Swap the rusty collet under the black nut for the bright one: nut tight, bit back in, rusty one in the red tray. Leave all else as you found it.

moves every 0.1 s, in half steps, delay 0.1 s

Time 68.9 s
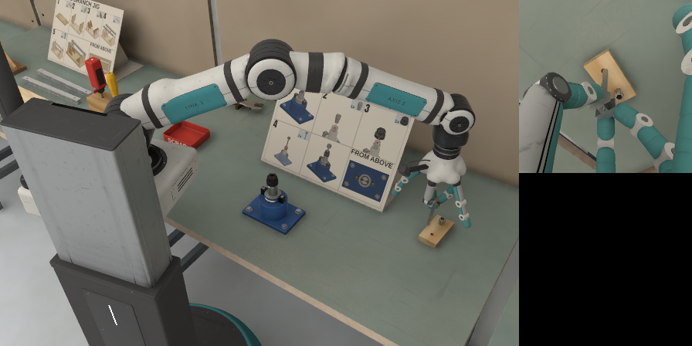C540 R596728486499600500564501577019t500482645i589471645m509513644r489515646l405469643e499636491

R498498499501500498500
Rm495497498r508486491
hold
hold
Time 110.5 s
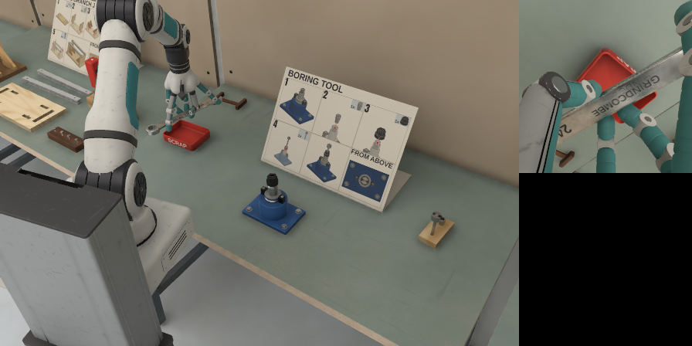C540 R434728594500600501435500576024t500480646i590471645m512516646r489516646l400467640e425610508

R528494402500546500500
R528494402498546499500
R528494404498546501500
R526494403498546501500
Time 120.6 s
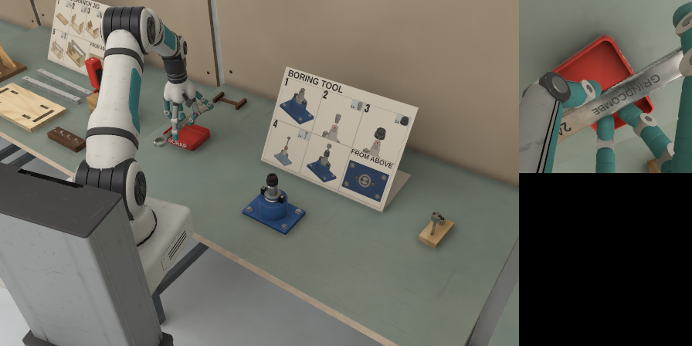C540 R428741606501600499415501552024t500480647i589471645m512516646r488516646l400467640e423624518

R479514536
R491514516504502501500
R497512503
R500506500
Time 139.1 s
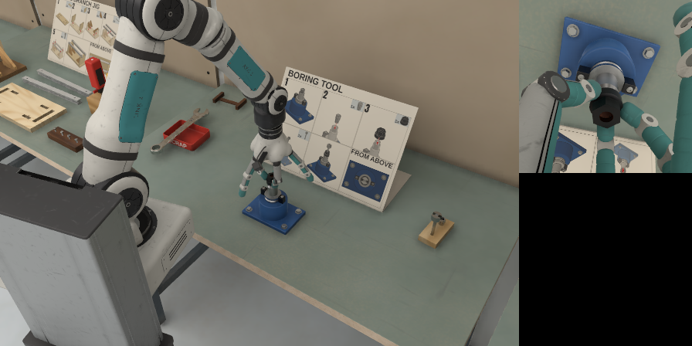C540 R497731516500600500456500590027t500479646i590471645m513518646r487518646l405470643e449591470

R501498498500396500500
R501498498502394501500m494493496l503500501
R499498498502394501500
R499498498500394500500
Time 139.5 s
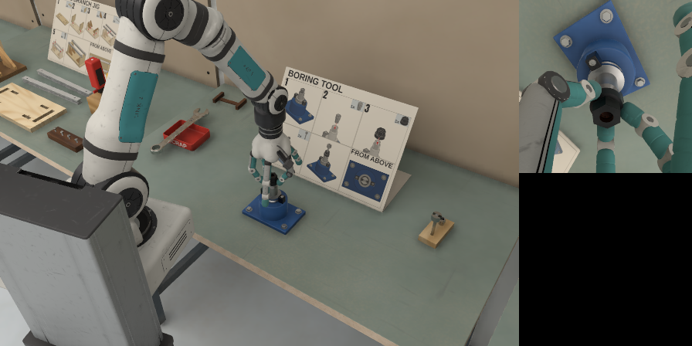C540 R498731516500600500410500543027t500480646i590471645m513518646r487518646l407470644e449591470

R499498498501394498500l502501501
R499498498501404498500
R499498498500424500500
R501498498500448500500
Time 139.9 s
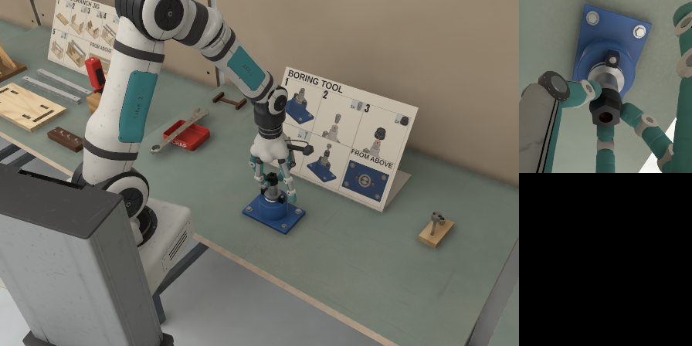C540 R497731516500600500407500462027t500480646i590471645m512518646r487518646l410471645e449591470

R501498498500474500500
hold
hold
R499498498502504501500t500508496m496494497r506494497
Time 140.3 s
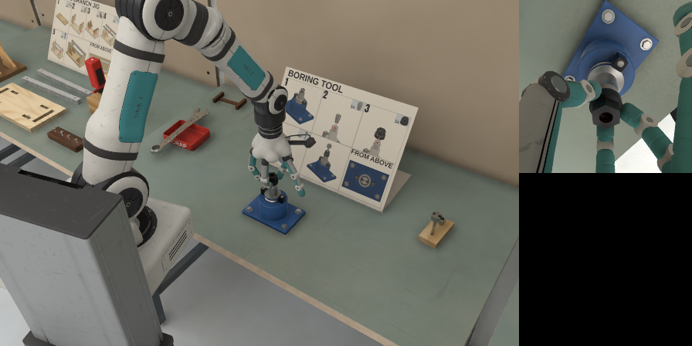C540 R497731516500600500415500447027t500480646i590471645m512518646r487518646l410471645e449591470

R499498498502508501500t500503499m498498499r502498499
R499498498500514500500t500499500m500501500r499500500
R501498498500526500500r499501500
R501498498500558500500m500501500
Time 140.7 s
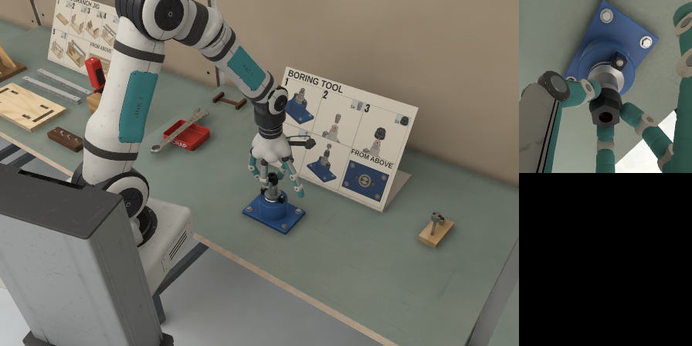C540 R497731516500600500412500452029t500478647i590471645m513518646r486519647l410471645e449591470

R499498498500590500500t500499500m500501500r499501500
R499498498500604500500t500497500m501502500r498502500
R499498498500608500500t500495500i507498496m503504500r497504500l493498497
R501498498500608500500t500495500i513496492r498503500l487496492
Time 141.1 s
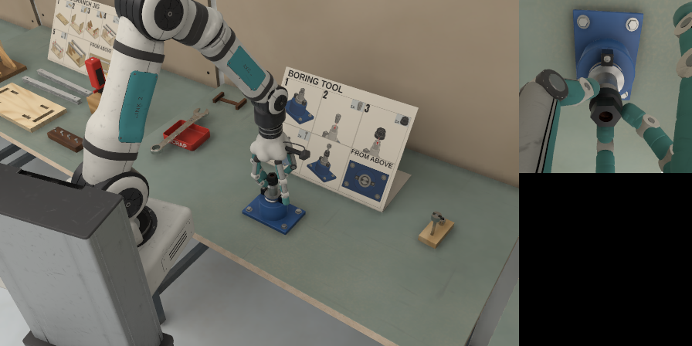C540 R497731516500600500400500507032t500477647i590471645m514520647r485520647l410471645e449591470

R501498498500608500500i513495492m502502500l487496492
R501498498500608500500i513495491l489496492
R499498498500608500500i511496491l489496491
R499498498500608500500i509497493l491497493
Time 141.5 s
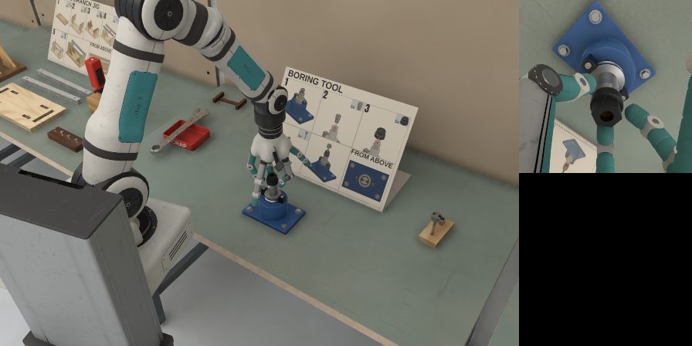C540 R498731516500600500436500577040t500472647i603466637m516523647r483523647l397467637e449591470

R499498498500608500500i506498495l494498494
R500498500500608500500l497499497
R500498500499608502500i501500499
R501498498499608502500
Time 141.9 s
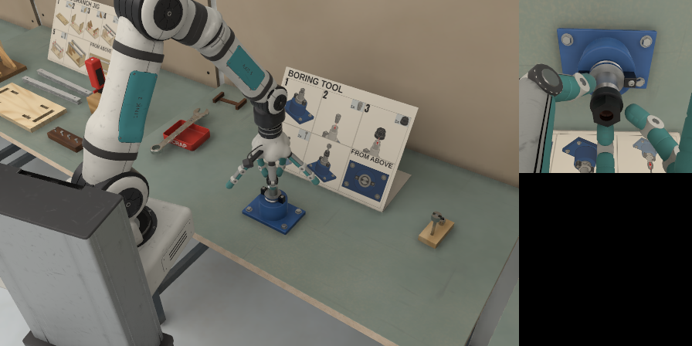C540 R497730516500600500510500600041t500472647i613463629m517523647r483523647l389464630e448591470

R499498496500608500500
R499498498501608498500i502499498
R499498498500608500500
R499498498500608500500i503499497
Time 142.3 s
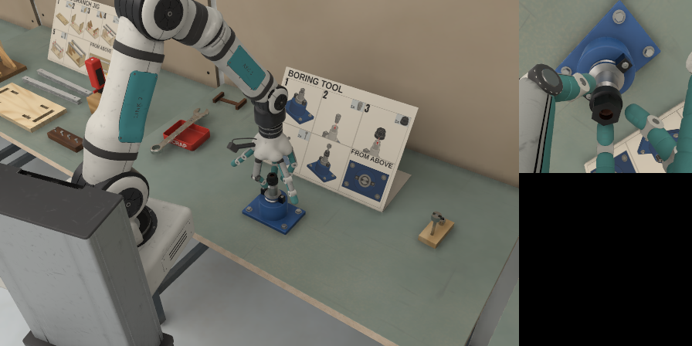C540 R498730516500600500578500562041t500472647i611464631m517523647r483523647l388464629e449591470

R501500498500608500500i501500499
R501498498500608500500
R499498498502608501500i501500499
R499498498500608500500
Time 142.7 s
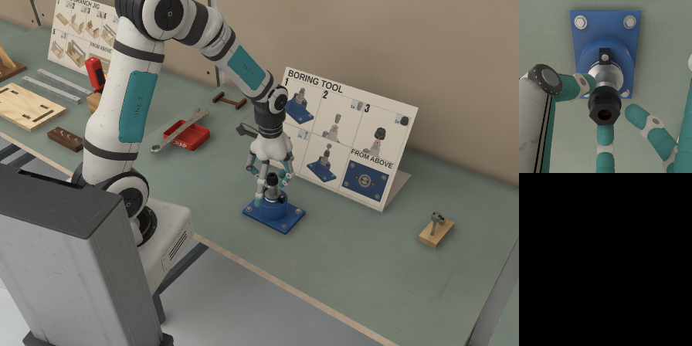C540 R498730516500600500597500477041t500472647i611464631m517523647r483523647l388464629e449591470

R499498498500608500500
R501498498500608500500
R501498498500608500500
R501498498500608500500
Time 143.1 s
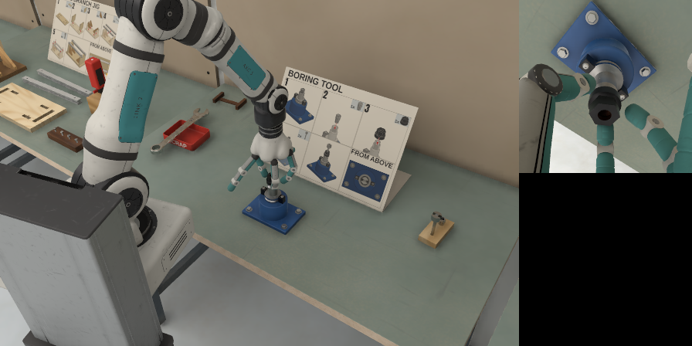C540 R497730516500600500560500420041t500472647i611464631m517523647r483523647l388464629e449591470

R499498498500608500500
R499498498500608500500
R499498498500596500500
R499498498500578500500
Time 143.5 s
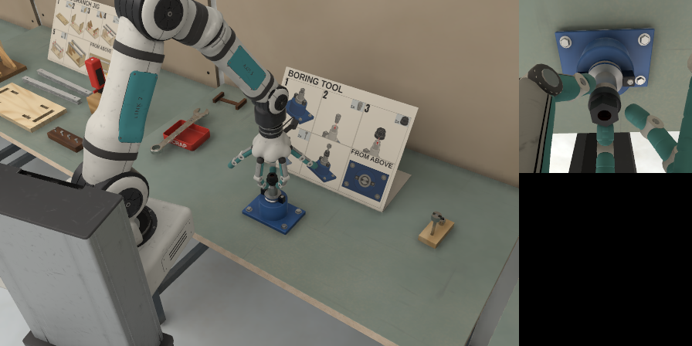C540 R498730516499600500484500401041t500472647i611464631m517523647r483523647l388464629e449591470

R499498498500554500500
R501498498500534500500
R501498498498516499500
hold
